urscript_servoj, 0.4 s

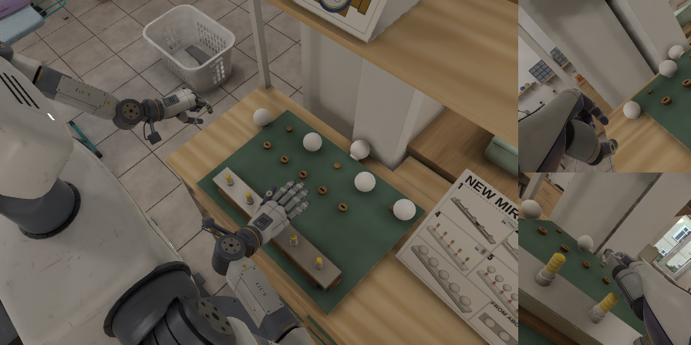R joints 18 25 -84 110 -45 -77 88, 396 -1 50, 46 5 -88, 88 9 47, 30, tips 55 104 75, 27 143 97, 4 153 102, -17 145 97, -40 123 85. L joints 3 86 -55 120 -53 -32 126, 438 353 135, 46 -10 -88, -87 18 -47, 14, tips 15 -27 124, 15 -68 125, 6 -44 74, -10 -40 66, -21 -39 59. Torso joints 871. Base. Camera 135 -373 1022, 27 45 -85, 74 -67 -12
servoj([0.3124, 0.4391, -1.4673, 1.9141, -0.7777, -1.3384, 1.5319]) # right
rq_move(176) # right
set_thumb([0.055, 0.104, 0.075]) # right
set_index([0.027, 0.143, 0.097]) # right
set_middle([0.004, 0.153, 0.102]) # right
set_ring([-0.017, 0.145, 0.097]) # right
set_little([-0.040, 0.123, 0.085]) # right
servoj([0.0572, 1.5048, -0.9570, 2.1002, -0.9240, -0.5613, 2.1990]) # left
rq_move(219) # left
set_thumb([0.015, -0.027, 0.124]) # left
set_index([0.015, -0.068, 0.125]) # left
set_middle([0.006, -0.044, 0.074]) # left
set_ring([-0.010, -0.040, 0.066]) # left
set_little([-0.021, -0.039, 0.059]) # left
set_torso([0.871])
set_base([0.000, 0.000, 0.0000])

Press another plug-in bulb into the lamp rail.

servoj([0.2878, 0.5976, -1.4516, 1.9545, -0.8033, -1.2921, 1.6318]) # right
set_index([0.027, 0.143, 0.098]) # right
set_ring([-0.017, 0.145, 0.098]) # right
servoj([0.0553, 1.5028, -0.9579, 2.0952, -0.9331, -0.5607, 2.2073]) # left
rq_move(218) # left
set_index([0.015, -0.067, 0.125]) # left
set_ring([-0.010, -0.041, 0.065]) # left
set_torso([0.872])
set_base([0.000, 0.000, -0.0003])
